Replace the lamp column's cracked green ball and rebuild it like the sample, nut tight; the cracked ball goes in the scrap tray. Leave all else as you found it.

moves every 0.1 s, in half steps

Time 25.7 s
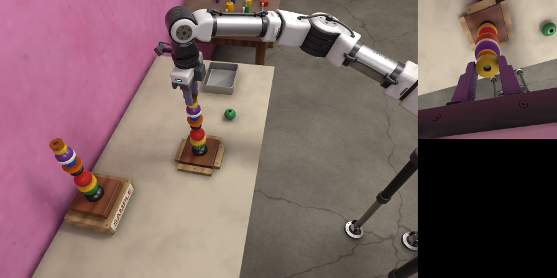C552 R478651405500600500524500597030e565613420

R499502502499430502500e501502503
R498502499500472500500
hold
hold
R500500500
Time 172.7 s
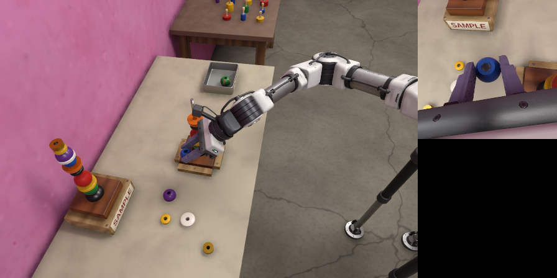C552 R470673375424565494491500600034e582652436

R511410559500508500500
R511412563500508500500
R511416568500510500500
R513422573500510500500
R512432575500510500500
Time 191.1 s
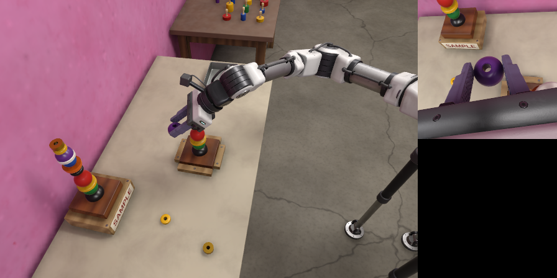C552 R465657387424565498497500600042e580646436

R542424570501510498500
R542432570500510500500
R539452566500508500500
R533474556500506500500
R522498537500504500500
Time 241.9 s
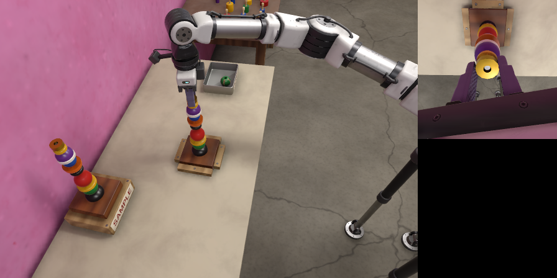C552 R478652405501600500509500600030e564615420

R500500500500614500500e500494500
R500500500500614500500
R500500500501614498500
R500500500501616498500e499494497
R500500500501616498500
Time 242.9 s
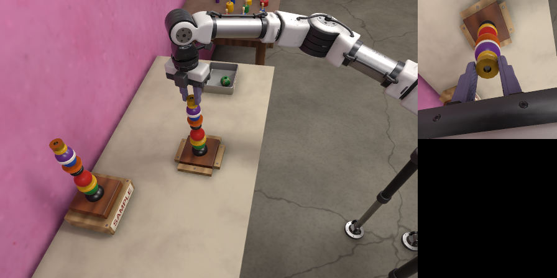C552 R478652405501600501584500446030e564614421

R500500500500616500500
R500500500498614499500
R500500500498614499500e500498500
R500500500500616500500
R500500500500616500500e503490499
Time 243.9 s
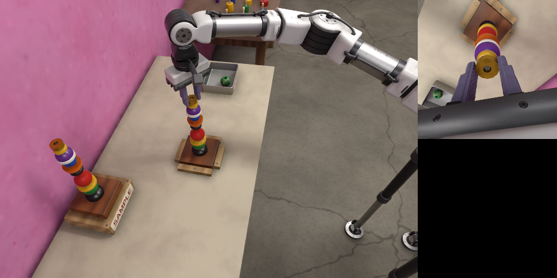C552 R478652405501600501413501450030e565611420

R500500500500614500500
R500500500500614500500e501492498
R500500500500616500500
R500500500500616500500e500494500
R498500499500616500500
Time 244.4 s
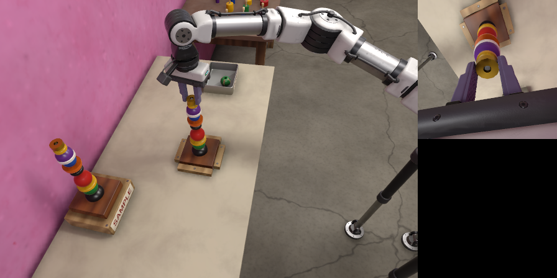C552 R478652405501600501413500549030e565610420

R500500500500608500511e501490498
R500500500500570500500
hold
hold
hold
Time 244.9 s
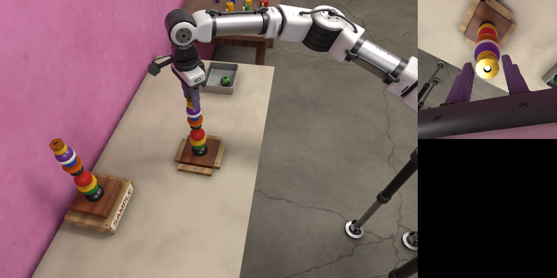C552 R478652405501600501448500585041e565609420

hold
hold
hold
R500500500500456500500
R500500500500410500500
R500500500500388500500e497506501
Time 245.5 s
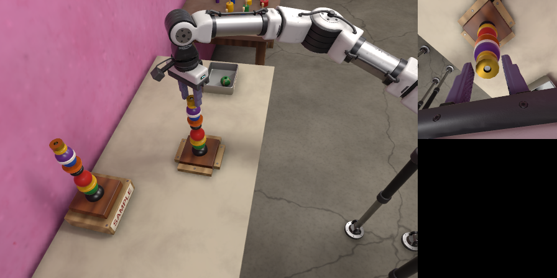C552 R478652405501600501419500558041e565610420

R500500500500386500500
R500500500500386500500e498502499
R500502500500386500500
R500500500500386500500e498502499
R500500500500386500500
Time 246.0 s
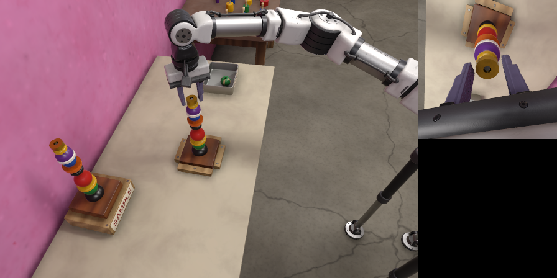C552 R478652405501600501408501461041e565611420

R500500500500386500500
R500500500500386500500e500500500
R500500500500386500500
R500498500500386500500
R500500500500386500500e497508501
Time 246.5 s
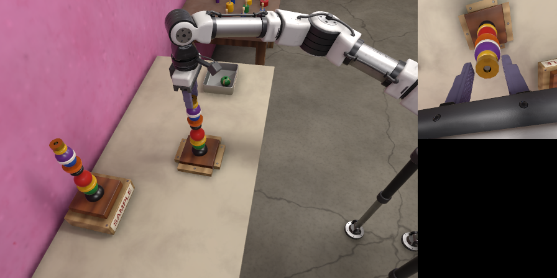C552 R478652405501600500485501401041e565612420

R500500500500386500500
R500500500500386500500e498500499
R500502500500386500500
R500500500500386500500e498500499
R500500500500394500500
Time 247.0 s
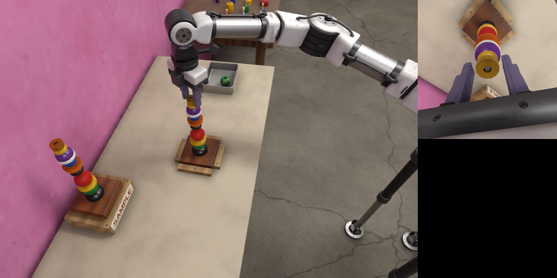C552 R478652405501600500576500435041e564613421

R500500500500432500500
hold
R500500500500496500500
R500498500500500500460
hold
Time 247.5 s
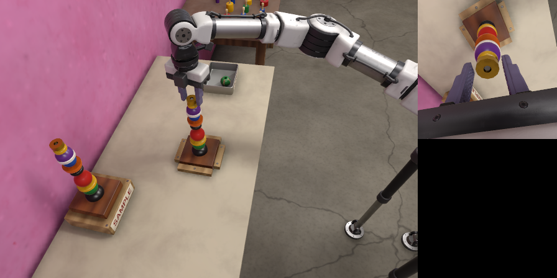C552 R478652405501600500588499452041e564614420

hold
hold
hold
hold
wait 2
R500500500500542500500e500496500
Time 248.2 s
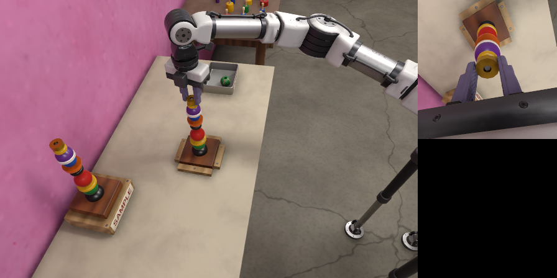C552 R478652405501600500587499450030e564614420

R500500500500582500500
R500500500500602500500e502496501
R500500500500604500500
R500500500500604500500e500496500
R500500500501604498500
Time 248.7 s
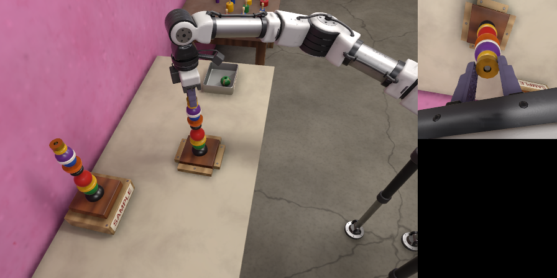C552 R478652405501600500514500401030e564613421

R500500500501604498500e502490496
R500500500500606500500
R500500500500604500500
R500500500500604500500e502494501
R500500500501604498500
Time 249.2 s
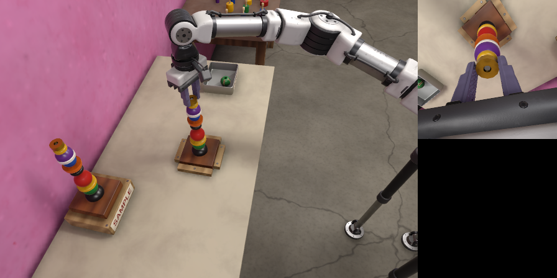C552 R478652405501600500429501430030e565612421

R500500500501604498500
R500500500501604498500e499496497
R500500500501602498500
R500500500501590498500
R500500500501576498500e497496496
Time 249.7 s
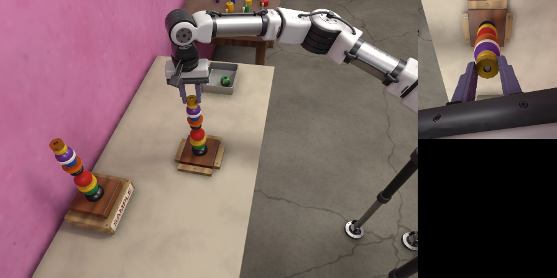C552 R478652405501600500400501508030e565611421

R500500500501564498500
R500500500500552500500
R500500500500532500500
hold
hold
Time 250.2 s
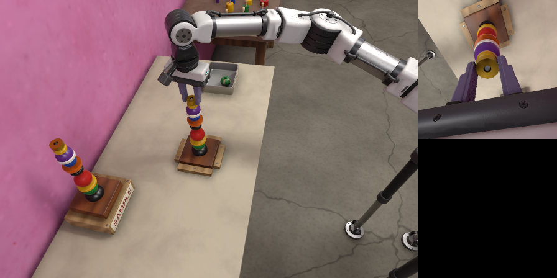C552 R478652405501600501407500537030e565611420

R500500500500504500526
hold
hold
hold
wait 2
R500498500
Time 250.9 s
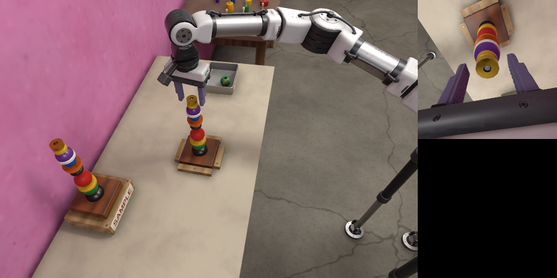C552 R478652405501600501408500538056e565611420

R500482500
R500464500e499476488
R505446498e504466488
R518440495
R541452489
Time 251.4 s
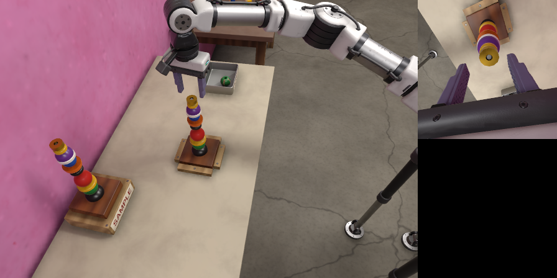C552 R479643405501600501408500538056e566605419

R563468484
R578478483
R581480480e557484548
R564486483e546484534
R544492488
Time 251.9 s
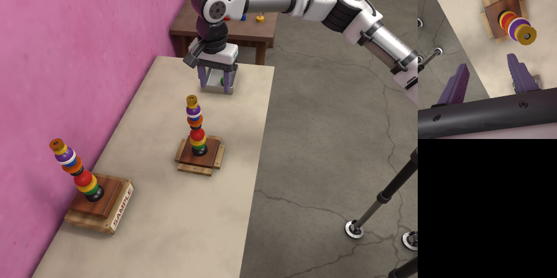C552 R497636400500600501408500538056e579601430

R521498495
R507500499
hold
hold
hold
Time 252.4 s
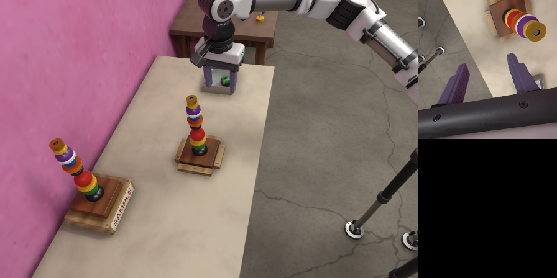C552 R499636399500600500408500538056e580601431

hold
hold
hold
hold
hold
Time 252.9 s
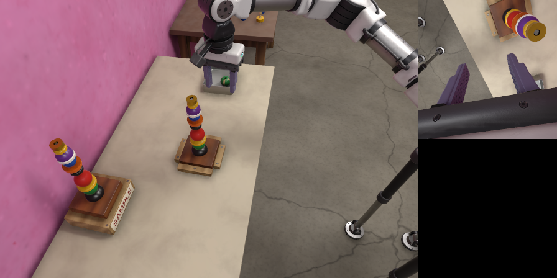C552 R499636399501600500408500538056e580601431

done
